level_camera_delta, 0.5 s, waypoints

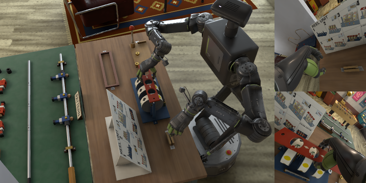R 2 1350 1198, 3 100 -9, -98 1 -20, 52, tips 15 14 124, 24 81 126, 6 81 125, -10 43 56, -22 42 51. L 135 1311 820, -1 100 0, 84 1 54, 34, tips 15 -23 124, 24 -72 125, 7 -71 126, -10 -40 66, -21 -39 60. Base. Camera 2392, -3 77 63, 100 4 0

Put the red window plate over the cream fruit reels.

R500508500499500500485t504524495i498488498m499489497r500500500l501500500 L500500500500500500499t500500500i500500500m500500500r500500500l500500500 B500500500
